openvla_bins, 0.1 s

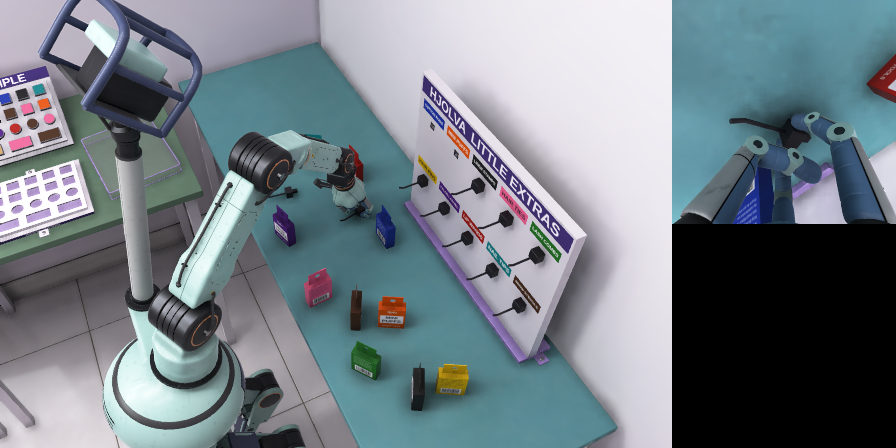R 58 -34 1852, 23 50 83, 78 -61 15, 29, tips 0 28 103, 18 8 147, -18 9 147. Base. Camera 2231, -2 -64 -76

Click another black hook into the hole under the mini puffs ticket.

128 127 127 128 128 128 26 128 128 128 128 128 128 128 128 128 128 128 128
